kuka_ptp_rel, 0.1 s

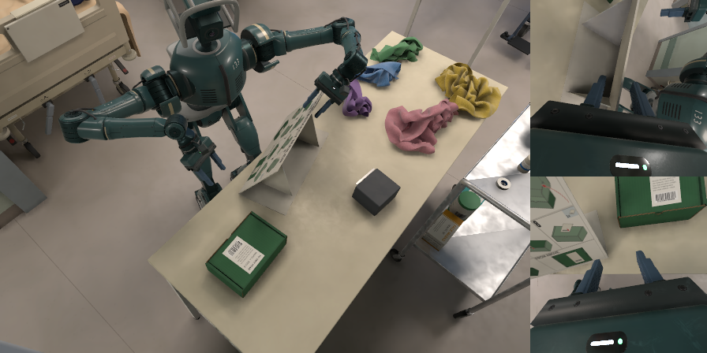R joints 143 67 -124 131 -87 61 39, 422 -209 178, 52 25 -82, 43 -90 0, 60. L joints 109 62 -86 100 139 -83 -7, 416 185 245, -8 -69 -72, -75 -43 50, 44. Torso joints 314. Base. Camera 1071 -450 1248, -44 30 -85, 56 83 0

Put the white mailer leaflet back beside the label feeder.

L: PTP_REL {A1 0.00, A2 -0.10, A3 0.00, A4 -0.05, A5 -0.03, A6 0.01, A7 0.05}
L: GRIP(3.7)
